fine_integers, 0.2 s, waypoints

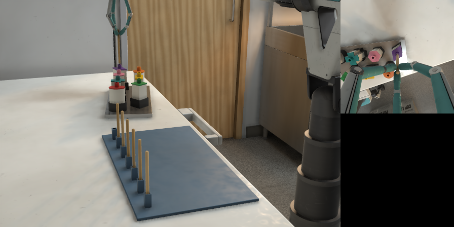R 458 -751 1115, 0 0 -100, -80 -60 0, 5, tips 0 -8 199, 8 4 199, -8 4 199. Base. Camera 903 1022 1425, -33 -88 -34, -94 35 0
45787,-75136,111467,28044,-14120,-19,496,0,-796,19937,829,432,19931,-826,434,19927,0,0,0

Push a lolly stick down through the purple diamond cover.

45836,-75082,110796,28046,-14127,-14,0,0,-632,19893,546,316,19846,-556,275,19846,4,10,-1
